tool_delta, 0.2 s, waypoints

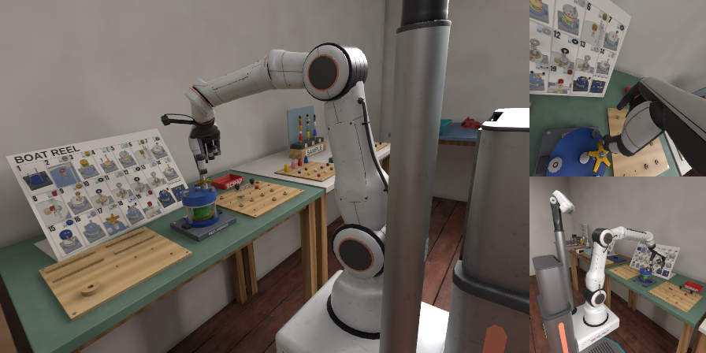R -242 275 970, 0 100 0, -32 0 95, 48, tips 25 20 176, 21 116 178, 9 62 105, -14 57 94, -30 55 84. Base. Camera 426, -2 30 95, 100 8 0

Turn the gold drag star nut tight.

R481483500499500500501t495499500i500500499m500500500r500500500l500501499 B500500500
